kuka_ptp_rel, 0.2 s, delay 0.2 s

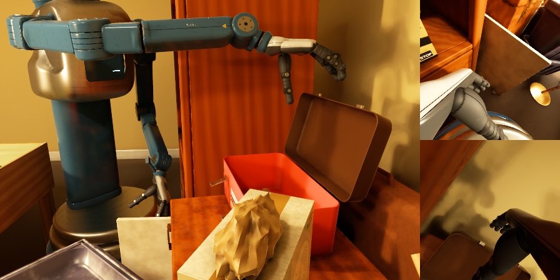R joints 85 -1 -83 55 55 -33 24, 975 273 953, 38 22 -90, 64 64 43, 136, tips 21 -13 176, 30 146 177, 6 147 178, -18 147 173, -40 145 147. L joints -29 15 -21 102 30 -37 40, 316 27 354, -18 -73 -66, -89 -16 42, 136, tips 22 15 175, 30 -149 177, 6 -149 178, -18 -150 173, -40 -147 146. Torso joints 256. Camera 1435 -629 1071, -69 67 -28, 70 71 -3

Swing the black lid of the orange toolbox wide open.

R: PTP_REL {A1 -0.56, A2 4.55, A3 0.53, A4 7.71, A5 -2.77, A6 -2.37, A7 3.39}
R: GRIP(135.8)
L: PTP_REL {A1 0.00, A2 0.04, A3 0.00, A4 0.03, A5 0.07, A6 -0.02, A7 -0.01}
